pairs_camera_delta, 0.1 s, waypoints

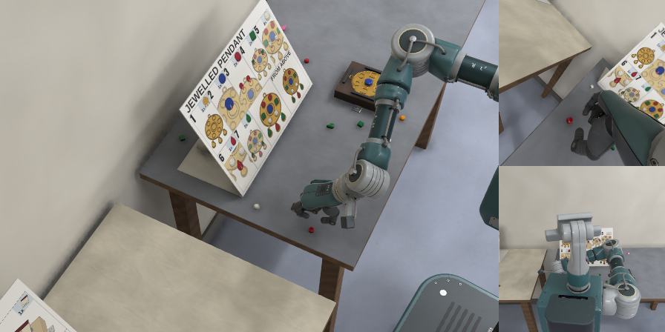R 157 129 1670, 3 57 82, -95 -23 20, 15, tips 17 26 107, 17 68 108, 7 43 74, -10 40 66, -22 39 59. Base. Camera 1471, -3 -58 -81

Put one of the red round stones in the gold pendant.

position x=-6 y=+21 z=+5 rotation rx=-0.1 ry=-1.2 rz=-1.3 grip=+1 thumb thumb_x=+0 thumb_y=+0 thumb_z=+0 index index_x=+0 index_y=-1 index_z=+0 middle middle_x=+0 middle_y=+0 middle_z=+0 ring ring_x=+0 ring_y=+0 ring_z=+0 little little_x=+0 little_y=+0 little_z=-1 | base forward=+0 left=+0 turn_left=+0.0
